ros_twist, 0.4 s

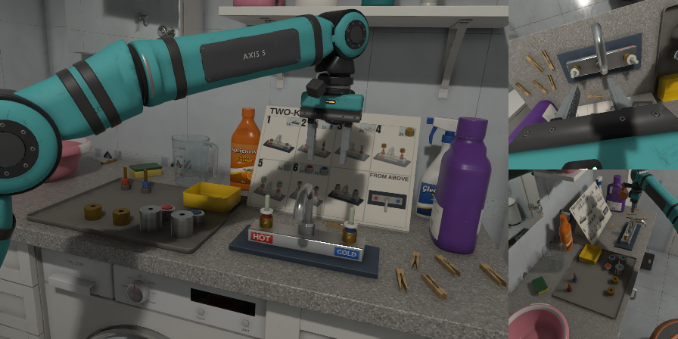R 670 -459 214, 0 1 -100, -9 100 1, 51. Camera -70 -622 381, 89 38 -26, 40 -91 4

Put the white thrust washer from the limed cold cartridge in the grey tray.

twist: {linear: {x: 0.013, y: -0.088, z: -0.192}, angular: {x: 0.00, y: -0.01, z: 0.00}}
gripper: {position: 0.051}
